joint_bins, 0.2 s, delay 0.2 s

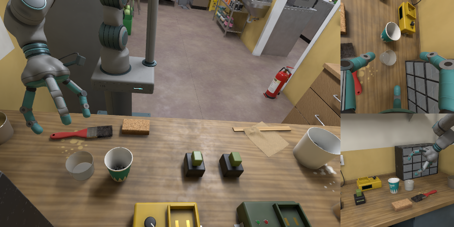R joints 15 -8 19 101 46 45 -15, 596 -52 188, 59 37 -72, 77 -52 36, 134, tips 0 -76 179, 67 39 179, -66 38 179. Camera 989 174 609, -72 14 -68, 6 99 13

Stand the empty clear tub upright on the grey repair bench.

done
